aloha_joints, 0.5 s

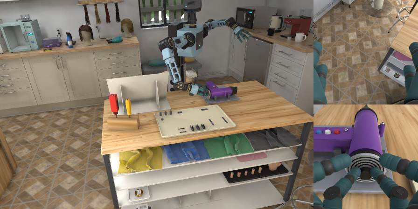R joints 36 106 -100 94 34 61 118, 329 -466 81, 74 59 -32, 63 -78 2, 30, tips 18 -23 109, 19 23 109, -19 15 135, -19 -16 136. L joints 84 99 -67 139 -100 52 -60, 463 276 315, 75 -25 -61, -32 -95 0, 112, tips 19 66 131, 19 -66 131, -19 -66 131, -19 66 131. Torso joints 690. Base. Camera 764 -1975 793, -44 77 -46, 88 47 -6
[1.463, 1.724, -1.177, 2.432, -1.753, 0.909, -1.050, 1.00, 0.019, 0.066, 0.131, 0.019, -0.066, 0.131, -0.019, -0.066, 0.131, -0.019, 0.066, 0.131, 0.630, 1.851, -1.738, 1.644, 0.586, 1.065, 2.066, 0.27, 0.018, -0.023, 0.109, 0.019, 0.023, 0.109, -0.019, 0.015, 0.135, -0.019, -0.016, 0.136, 0.690, 0.000, 0.000, 0.000]

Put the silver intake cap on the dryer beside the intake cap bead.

[1.463, 1.725, -1.178, 2.432, -1.753, 0.909, -1.051, 1.00, 0.019, 0.066, 0.131, 0.019, -0.066, 0.131, -0.019, -0.066, 0.131, -0.019, 0.066, 0.131, 0.636, 1.832, -1.743, 1.636, 0.605, 1.079, 2.055, 0.27, 0.018, -0.023, 0.109, 0.019, 0.023, 0.109, -0.018, 0.006, 0.133, -0.019, -0.006, 0.133, 0.690, 0.000, 0.000, 0.000]
